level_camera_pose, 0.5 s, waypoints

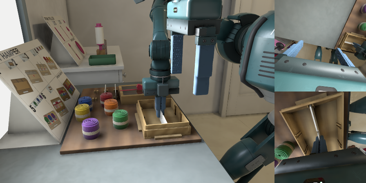R 69 316 645, 1 100 -1, 99 0 12, 2. L 83 103 356, 0 100 0, -13 0 99, 110. Base. Camera 357, -1 34 94, 100 3 0
R517579411501600499599500512002 L521526339500600500487500599110 B500500500

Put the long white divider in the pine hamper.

R517580412500600499599500512014
